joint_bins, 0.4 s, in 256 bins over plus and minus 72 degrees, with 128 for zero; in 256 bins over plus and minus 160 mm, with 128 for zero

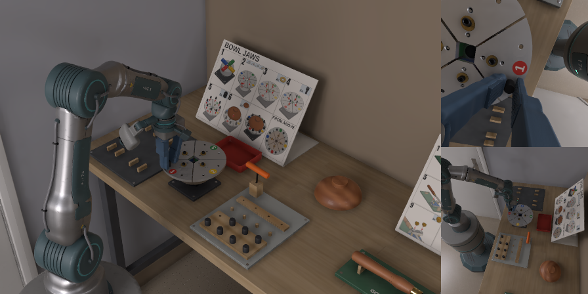R joints 25 11 113 2 57 -74, 440 -178 105, -1 4 -100, -74 67 3, 16. Torso joints 75. Base. Camera -977 -443 1202, 81 6 -59, 6 -100 -1

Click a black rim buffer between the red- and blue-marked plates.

128 128 128 128 128 128 87 128 128 128 128
